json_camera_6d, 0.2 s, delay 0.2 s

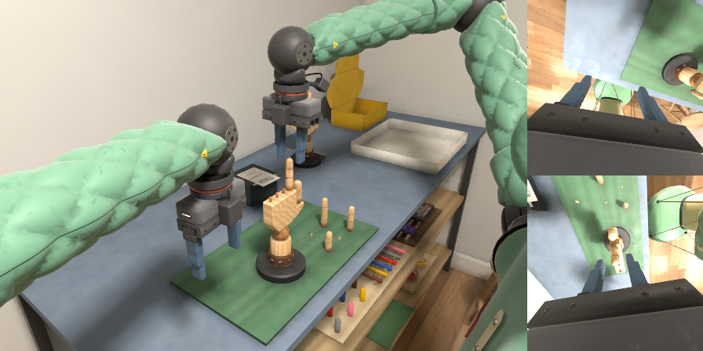R 57 -44 819, 2 90 44, 78 26 -57, 38. L -75 130 642, 2 90 44, 54 -38 75, 81. Camera 603, -3 -90 -44
{"right": {"position": [0.057, -0.044, 0.819], "rotation": [0.626, -0.358, 0.692, 0.779, 0.260, -0.570], "gripper": 0.038}, "left": {"position": [-0.075, 0.130, 0.642], "rotation": [-0.840, -0.220, 0.496, 0.542, -0.381, 0.749], "gripper": 0.081}}

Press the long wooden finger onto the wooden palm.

{"right": {"position": [0.089, -0.015, 0.874], "rotation": [0.627, -0.358, 0.692, 0.779, 0.259, -0.571], "gripper": 0.038}, "left": {"position": [-0.076, 0.130, 0.642], "rotation": [-0.840, -0.220, 0.496, 0.542, -0.381, 0.749], "gripper": 0.081}}
